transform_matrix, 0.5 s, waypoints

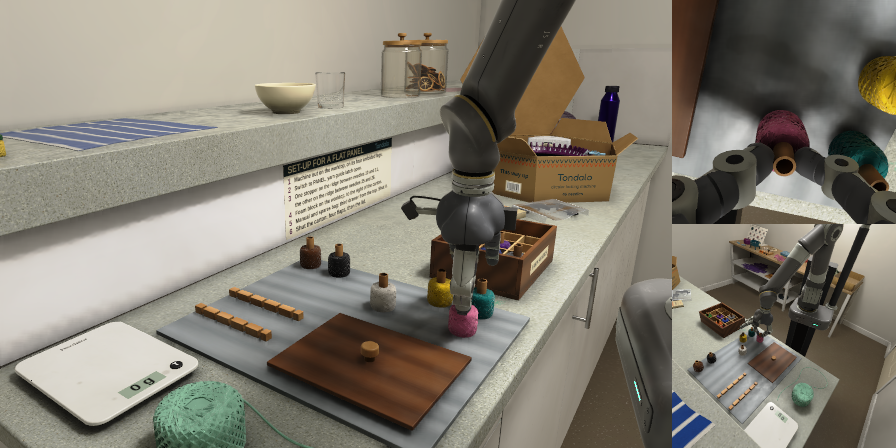R 355 -202 76, 0 -8 -100, -1 -100 8, 12, tips 0 -19 176, 30 120 160, 0 17 178, -30 122 159. Base. Camera 285 567 442, 33 -89 -31, -94 -35 -1
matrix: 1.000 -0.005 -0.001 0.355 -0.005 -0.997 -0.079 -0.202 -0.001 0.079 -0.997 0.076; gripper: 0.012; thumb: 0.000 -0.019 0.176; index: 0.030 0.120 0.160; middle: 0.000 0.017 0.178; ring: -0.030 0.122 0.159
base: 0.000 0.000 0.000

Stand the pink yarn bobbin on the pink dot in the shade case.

matrix: 1.000 -0.012 -0.004 0.349 -0.012 -0.997 -0.074 -0.214 -0.003 0.074 -0.997 0.156; gripper: 0.000; thumb: 0.000 -0.014 0.174; index: 0.030 0.108 0.169; middle: 0.000 0.010 0.176; ring: -0.030 0.109 0.169
